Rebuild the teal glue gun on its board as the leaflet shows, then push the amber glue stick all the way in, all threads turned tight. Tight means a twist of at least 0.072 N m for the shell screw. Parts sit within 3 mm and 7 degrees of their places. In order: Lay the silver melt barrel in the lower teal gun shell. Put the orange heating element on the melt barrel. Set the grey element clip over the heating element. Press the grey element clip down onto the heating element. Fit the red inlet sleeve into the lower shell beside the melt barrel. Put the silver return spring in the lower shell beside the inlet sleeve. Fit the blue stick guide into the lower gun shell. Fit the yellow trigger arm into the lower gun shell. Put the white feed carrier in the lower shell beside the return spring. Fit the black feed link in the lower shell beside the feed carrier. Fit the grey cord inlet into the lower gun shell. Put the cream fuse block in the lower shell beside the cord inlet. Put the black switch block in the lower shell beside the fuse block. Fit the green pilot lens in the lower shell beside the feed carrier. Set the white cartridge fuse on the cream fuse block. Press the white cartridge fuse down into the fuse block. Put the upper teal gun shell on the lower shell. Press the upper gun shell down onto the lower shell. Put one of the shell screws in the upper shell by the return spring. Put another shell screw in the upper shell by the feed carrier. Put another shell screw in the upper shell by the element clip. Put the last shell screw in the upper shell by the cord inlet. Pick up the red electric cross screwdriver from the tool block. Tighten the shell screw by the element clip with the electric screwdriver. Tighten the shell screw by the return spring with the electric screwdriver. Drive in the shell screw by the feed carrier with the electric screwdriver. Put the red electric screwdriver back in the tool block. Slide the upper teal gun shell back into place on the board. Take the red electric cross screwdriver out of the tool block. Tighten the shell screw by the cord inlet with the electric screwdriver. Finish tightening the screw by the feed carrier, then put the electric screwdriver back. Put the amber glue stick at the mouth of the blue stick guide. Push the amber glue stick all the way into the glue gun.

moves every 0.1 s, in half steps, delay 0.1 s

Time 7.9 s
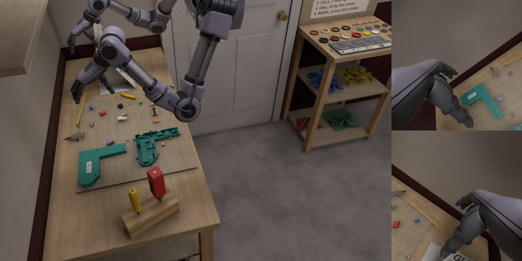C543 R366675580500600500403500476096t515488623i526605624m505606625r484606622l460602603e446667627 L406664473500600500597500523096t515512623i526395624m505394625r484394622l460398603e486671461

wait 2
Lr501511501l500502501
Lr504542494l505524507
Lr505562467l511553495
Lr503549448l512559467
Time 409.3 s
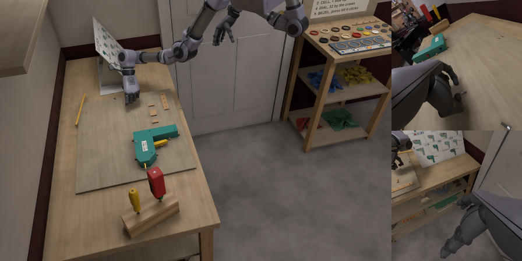C543 R531702636503582443424538552096t515488623i526605624m505606625r484606622l460602603e620675620 L406741560480598498467495594009t515470609i522437610m505456574r489460566l473462559e482671562

L501530502
L499516502
L500506500
hold
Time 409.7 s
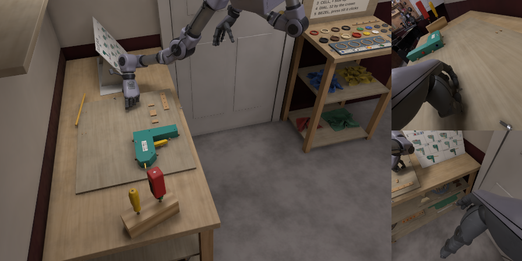C543 R531702636503582443424538552096t515488623i526605624m505606625r484606622l460602603e620675620 L405747560480598499468495594009t515470609i522437610m505456574r489460566l473462559e480670564

hold
L500502500t500496500i500503500
Lt500495500i499505500
L500504500
Lt500497500i499505500
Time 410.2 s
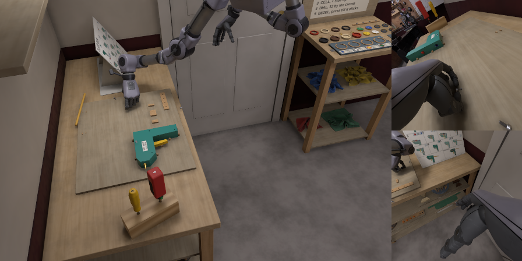C543 R531702636503582443424538552096t515488623i526605624m505606625r484606622l460602603e620675620 L405747560480598499468495594004t515468609i522440610m505456574r489460566l473462559e480670564

L502502501i499505500
Lt500497500i499505500
Lt500497500i500505500
Lt500499499i500501499
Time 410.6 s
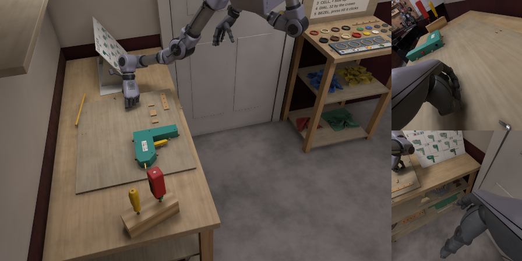C543 R531702636503582443424538552096t515488623i526605624m505606625r484606622l460602603e620675620 L405747560480598499468495594000t515465609i522445610m505456574r489460566l473462559e480670564

Li500501498m500500497r500500498l500500498
Lr500500497
Lt501497499i500503499m500500497r500500497l500500497
L500502500m500500497r500500497
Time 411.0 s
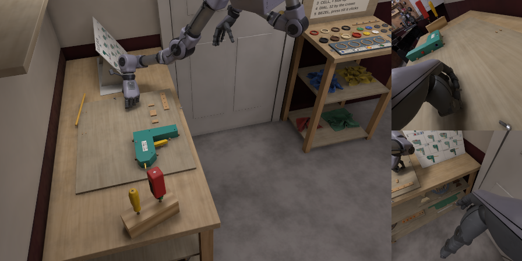C543 R531702636503582443424538552096t515488623i526605624m505606625r484606622l460602603e620675620 L405747560480598499468495594000t515465608i522446609m505456572r489460564l473462558e480670564

hold
Lr500499499l500499499
hold
L500498500
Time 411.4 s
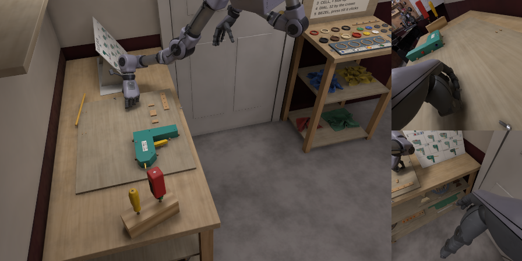C543 R531702636503582443424538552096t515488623i526605624m505606625r484606622l460602603e620675620 L405747560480598499468495594000t516465608i521446609m505456569r489459561l473462556e480670565

L500492500
L501488498
L501484498
L500482500
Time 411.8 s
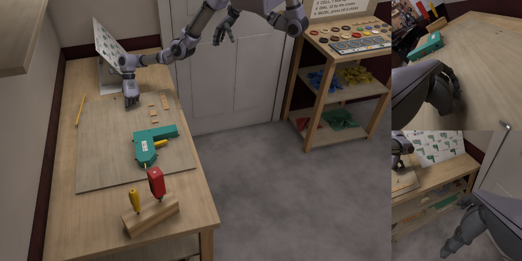C543 R531702636503582443424538552096t515488623i526605624m505606625r484606622l460602603e620675620 L405746560480598499468495594000t516464608i521446609m505456569r488459561l473462555e481670564

L500482500
L498486499
L500492500
hold
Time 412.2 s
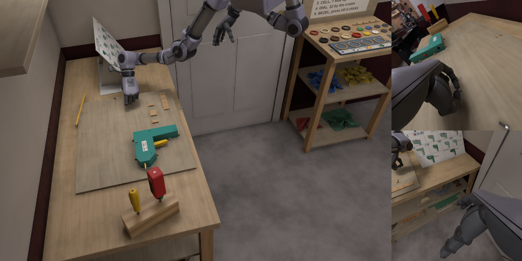C543 R531702636503582443424538552096t515488623i526605624m505606625r484606622l460602603e620675620 L405742559480598499468495594000t516464608i521446609m505456569r488459561l473462555e482671562

hold
hold
L510482480488520492500
L520466462476538482500
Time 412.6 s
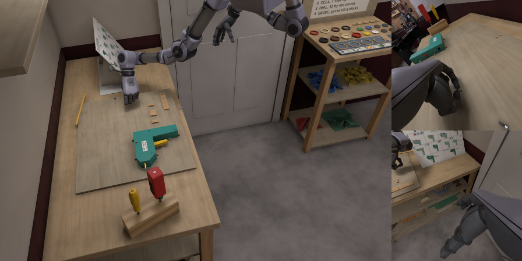C543 R531702636503582443424538552096t515488623i526605624m505606625r484606622l460602603e620675620 L406741559480598498469496595000t516464608i521446609m505456569r488459561l473462555e482671562

L527468450469548478500
L528476448466552480500
L531482444464552479500
L533484445463554477500
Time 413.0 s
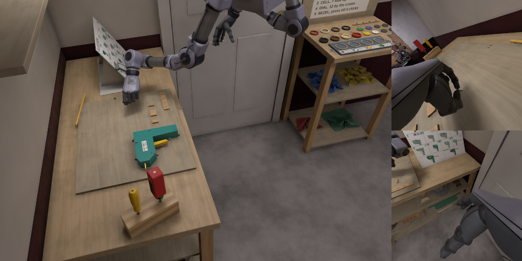C543 R531702636503582443424538552096t515488623i526605624m505606625r484606622l460602603e620675620 L412735548492598481506520598000t516464608i521446609m505456569r488459561l473462555e490676555

L530486448465554477500
L532490447465554477500
L532492447464552479500
L533492445464552479500
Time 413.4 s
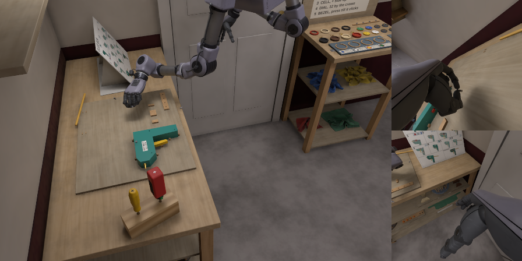C543 R531702636503582443424538552096t515488623i526605624m505606625r484606622l460602603e620675620 L419732536496591458547539579000t516464608i521446609m505456569r488459561l473462555e503680544

L535494446466552480500
L535494446467552478500
L535496446467552478500
L535498446464554479500
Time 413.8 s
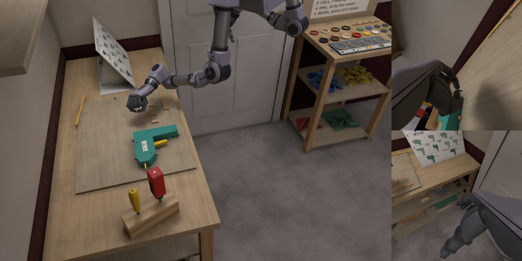C543 R531702636503582443424539552096t515488623i526605624m505606625r484606622l460602603e620675620 L426730524490578439579544543000t516464608i521446609m505456569r488459561l473462555e517679528

L535500446464552479500
L535500446467552478500
L535502444469552478500
L536506442467552478500
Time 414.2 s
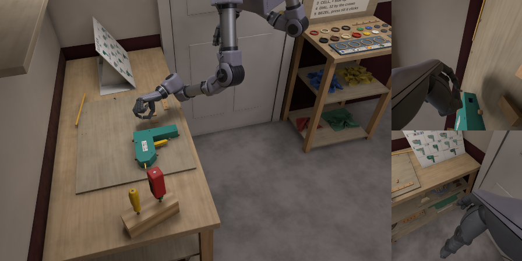C543 R531702636503582443424538552096t515488623i526605624m505606625r484606622l460602603e620675620 L433729512475563427594534497000t516464608i521446609m505456569r488459561l473462555e528671509

L533514445468550480500t500498500m500500499r500500499
L531520451472546481500
L520516468483528489500
hold
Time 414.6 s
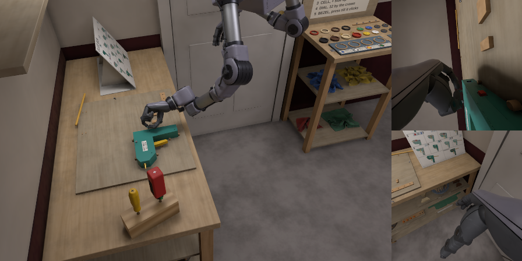C543 R531702636503582443424539552096t515488623i526605624m505606625r484606622l460602603e620675620 L440732500457552426590516459000t515464608i521446609m505456568r488459560l473462555e533658492

L499500502
hold
L501500498
L498504499
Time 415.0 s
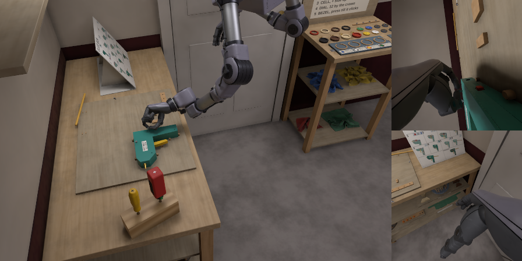C543 R531702636503582443424538552096t515488623i526605624m505606625r484606622l460602603e620675620 L440732500456551426589515458000t515464609i521446609m505456568r488459560l473462555e533657491

L498508501
L499506502
hold
hold
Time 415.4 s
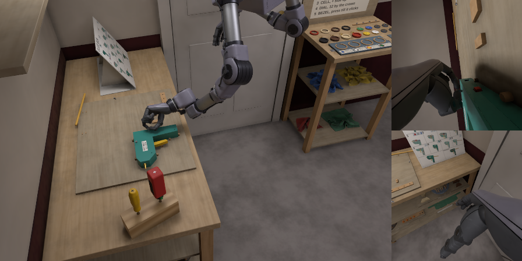C543 R531702636503582443424538552096t515488623i526605624m505606625r484606622l460602603e620675620 L439733500456551426589515458000t515464609i521446609m505456568r488459560l473462555e533658492

hold
L500502500
hold
L500502500
L500502500
L500504500
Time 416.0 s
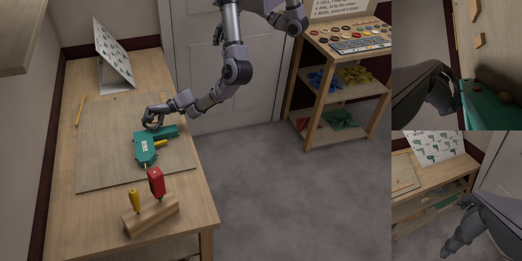C543 R531702636503582443424538552096t515488623i526605624m505606625r484606622l460602603e620675620 L439733500456551426589515458000t515464609i521446609m505456568r488459560l473462555e533658492

hold
L500502500
L500502500
L500504500
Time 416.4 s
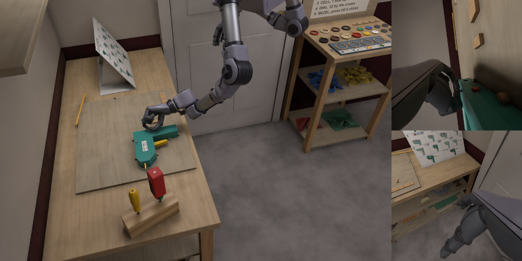C543 R531702636503582443424538552096t515488623i526605624m505606625r484606622l460602603e620675620 L439734500456551426589515458000t515464609i521446609m505456568r488459560l473462555e533658492

hold
L500502500
L500502500
L500500500
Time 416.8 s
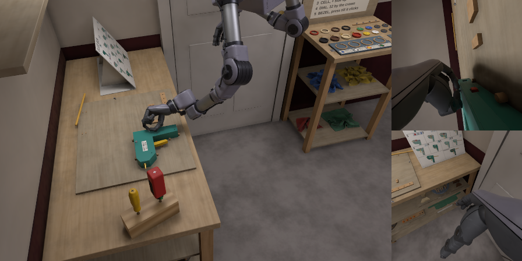C543 R531702636503582443424538552096t515488623i526605624m505606625r484606622l460602603e620675620 L439734500456551426589515458000t515464609i521446609m505456568r488459560l473462555e533659493

hold
hold
hold
hold
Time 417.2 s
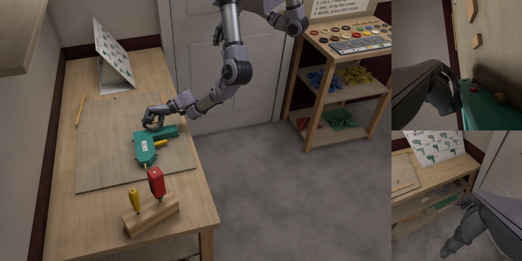C543 R531702636503582443424538552096t515488623i526605624m505606625r484606622l460602603e620675620 L439734500456551426589515458000t515464609i521446609m505456568r488459560l473462555e533659493

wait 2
Lt500499500i500501500
Lt500501500i500499500
hold
Lt500501500i500499500
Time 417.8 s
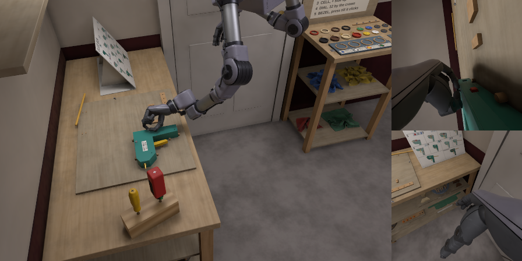C543 R531702636503582443424538552096t515488623i526605624m505606625r484606622l460602603e620675620 L439734500456551426589515458000t515465609i522446610m505456568r488459560l473462555e533659493

Lt500502500i500498500
Lt500504500i500494500m500500503r500501502l500500502
Li500494500m500500504r500501504l500501503
Lm500500505r500501504l500501503
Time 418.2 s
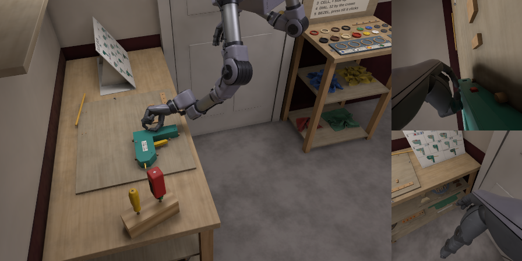C543 R531702636503582443424538552096t515488623i526605624m505606625r484606622l460602603e620675620 L439734500456551426589515458004t515468609i522442610m505457570r489459561l473462556e533659493

Li500498500r500500503
Lm500500502r500500502l500500501
Ll500500501
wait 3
L501492502
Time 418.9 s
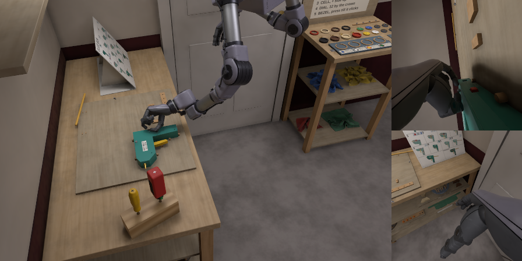C543 R531702636503582443424538552096t515488623i526605624m505606625r484606622l460602603e620675620 L439734500456551426589515458007t515469609i522439610m505457574r489460566l473462559e533659493

L503484505
L504474507
L505468510
L504476507
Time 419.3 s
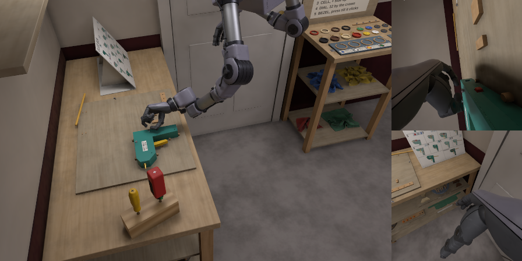C543 R531702636503582443424538552096t515488623i526605624m505606625r484606622l460602603e620675620 L440731501456551426589515458007t515469609i522439610m505457574r489460566l473462559e533657491

hold
hold
L514488523510506488500i500499500
L531478549521512479500t500501500i500498500
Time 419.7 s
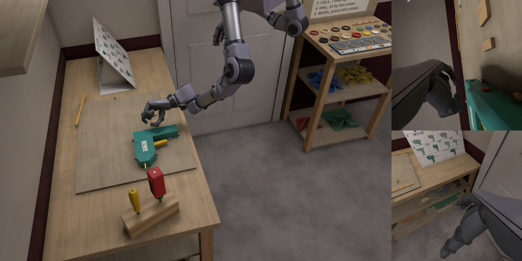C543 R531702636503582443424538552096t515488623i526605624m505606625r484606622l460602603e620675620 L440728502456551426589515458007t515469609i522439610m505457574r489460566l473462559e534656490

L545484567529518471500
L553496582535524465500
L554504587536526463500
L554510587537524461500
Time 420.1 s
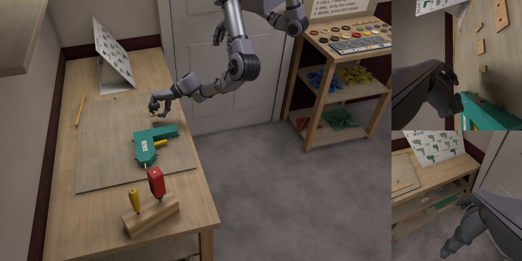C543 R531702636503582443424538552096t515488623i526605624m505606625r484606622l460602603e620675620 L449726516461573444586507449008t515470609i522437610m505457574r489460566l473462559e538648484

L550516584536522463500
L548518579535522465500
L544520571532520468500
L538522563527518472500
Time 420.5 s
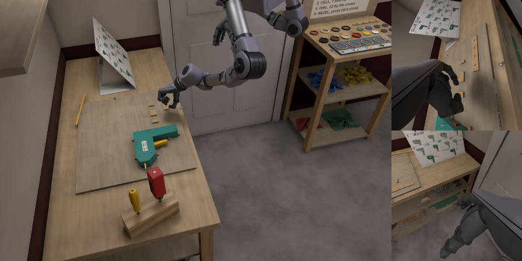C543 R531702636503582443424538552096t515488623i526605624m505606625r484606622l460602603e620675620 L461730536477593472576499435008t515470609i522437610m505457574r489460566l473462559e543647485

L533526558524516474500
L532530553524516476500
L528540546521514479500
L521544535517510484500
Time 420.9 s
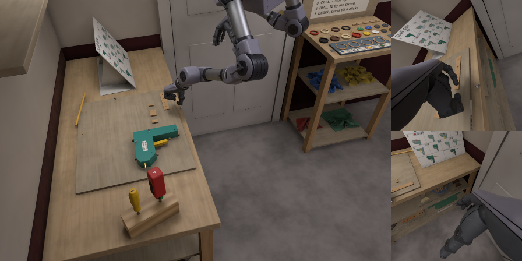C543 R531702636503582443424538552096t515488623i526605624m505606625r484606622l460602603e620675620 L469736549493599492567499426008t515470609i522437610m505457574r489460566l473462559e545652490

L511530520509504490500
L505510506
L500500500501500498500
L500500500
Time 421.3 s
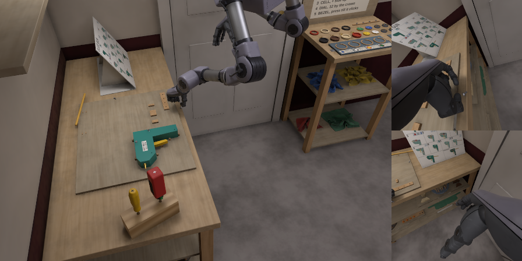C543 R531702636503582443424538552096t515488623i526605624m505606625r484606622l460602603e620675620 L472742555500600500564500423008t515470609i522437610m505457574r489460566l473462559e545656494

hold
L501504498
L501516498500494500500
L499530496500488500500
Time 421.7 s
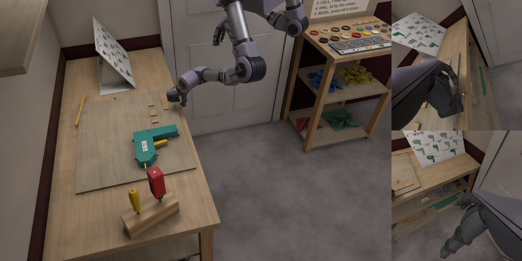C543 R531702636503582443424538552096t515488623i526605624m505606625r484606622l460602603e620675620 L473742555501600500564500423008t515470609i522437610m505457574r489460566l473462559e545656493

L501534498
L500526500
L500518500
L501512498
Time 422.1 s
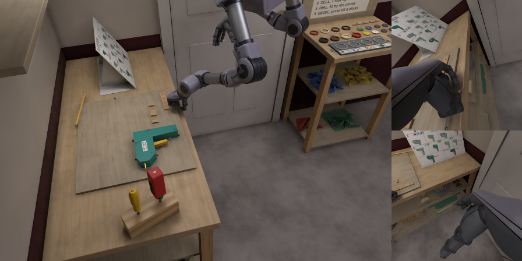C543 R531702636503582443424538552096t515488623i526605624m505606625r484606622l460602603e620675620 L472748554501600500568500426008t515470609i522437610m505457574r489460566l473462559e547660498

hold
L500502500
hold
hold
Lt501500500
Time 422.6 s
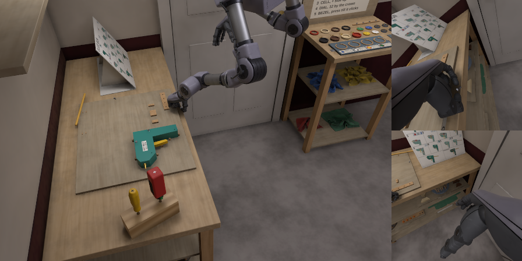C543 R531702636503582443424538552096t515488623i526605624m505606625r484606622l460602603e620675620 L473750554501600500568500426009t515470609i522437610m505457574r489460566l473462559e547660499

hold
hold
L500502500
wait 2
L500502500t500499500i500502500
Lt500495500i500505500
hold
Li500505500
L500502500t500498500i500505500
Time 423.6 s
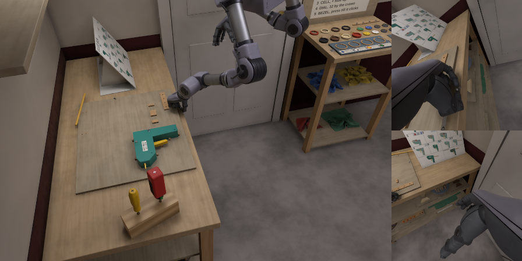C543 R531702636503582443424538552096t515488623i526605624m505606625r484606622l460602603e620675620 L473750554500600500568500426003t516467608i522441609m505457574r489460566l473462559e547660499

Li500505500
Lt500502500i500500501
Lt500500499i500501499m500500499r500500499l500500499
Lt500499499m500500497r500500497l500500498
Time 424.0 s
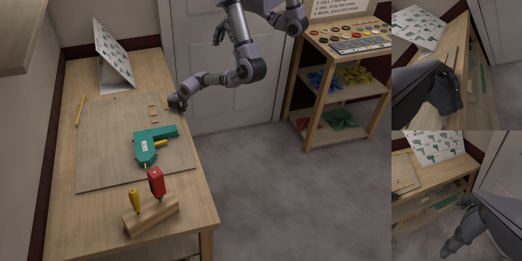C543 R531702636503582443424538552096t515488623i526605624m505606625r484606622l460602603e620675620 L472750554500600500568500426000t516466608i522445610m505457574r489460566l473462559e547660499

Lt500497499i500502499l500500497
Lt500498500m500500497r500500497
Lm500500497r500499498l500499498
hold
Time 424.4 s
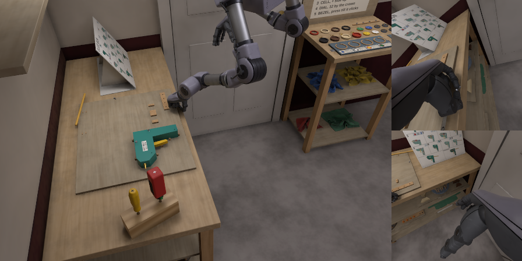C543 R531702636503582443424538552096t515488623i526605624m505606625r484606622l460602603e620675620 L472750554501600500568500426000t516465607i522445609m505456571r489460562l473462557e547661499

L500500500l500499499
L500494500t500498500r500500499
L500490500
L500484500i500502500
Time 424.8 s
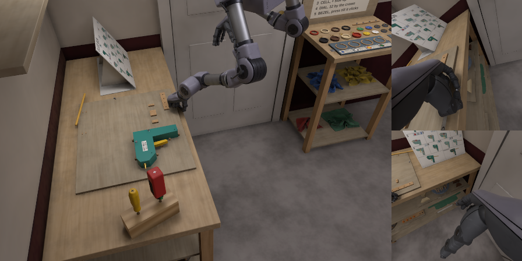C543 R531702636503582443424538552096t515488623i526605624m505606625r484606622l460602603e620675620 L473750554501600500568500426000t516465608i522446609m505456568r488459561l473461555e547660499

L500482500
L500482500i500503499
L500484500t501498500
L500488500
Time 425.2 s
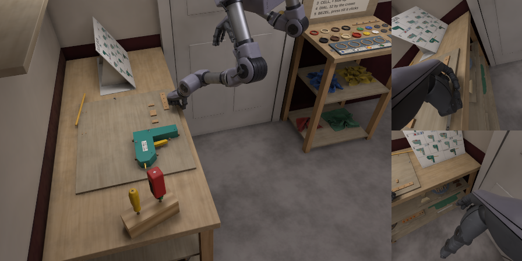C543 R531702636503582443424538552096t515488623i526605624m505606625r484606622l460602603e620675620 L473746554501600500568500426000t515464608i521446610m505456568r488459560l473461555e547659497

L500496500
Lt500498499
hold
L498498499
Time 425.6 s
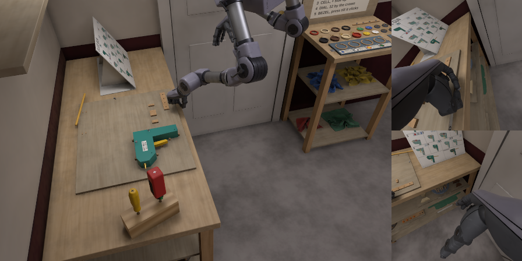C543 R531702636503582443424538552096t515488623i526605624m505606625r484606622l460602603e620675620 L473745554500600500568500426000t516464608i521446610m505456568r488459560l473461555e547658496

L494488492
L489480482500498500500
L483486474500486500500
L479496473500474500500
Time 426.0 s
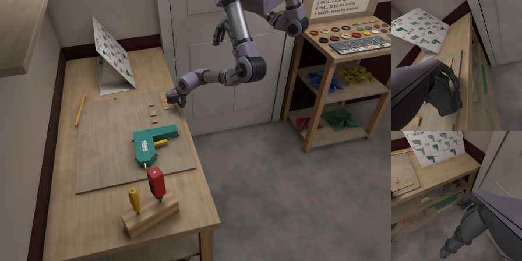C543 R531702636503582443424538552096t515488623i526605624m505606625r484606622l460602603e620675620 L471742552501600500568500427000t515464608i521446610m505456568r488459560l473461555e545656493

L479502473500468500500
L479502473499468502500
L479502471499468502500
L479502471500468500500
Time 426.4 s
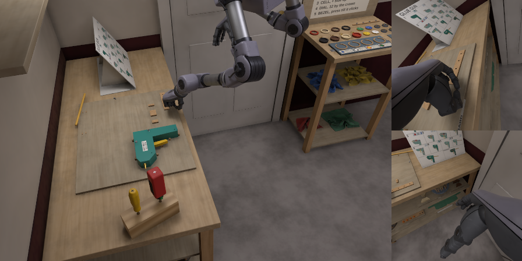C543 R531702636503582443424538552096t515488623i526605624m505606625r484606622l460602603e620675620 L467742546500600500582500443000t515464608i521446610m505456568r488459560l473461555e544654491

L479502473500468500500
L477502472498466499500
L478502475500468500500
L480502475500470500500
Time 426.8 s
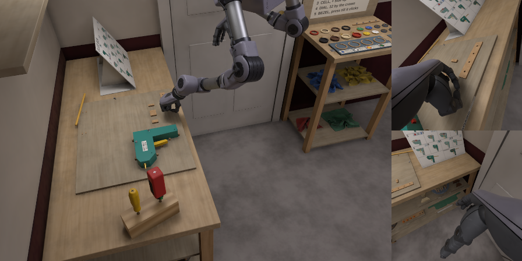C543 R531702636503582443424538552096t515488623i526605624m505606625r484606622l460602603e620675620 L462742540501600500593499464000t515464608i521446610m505456568r488459560l473461555e542654490

L488512484500480500500
L495520494
L499520502
L500514500
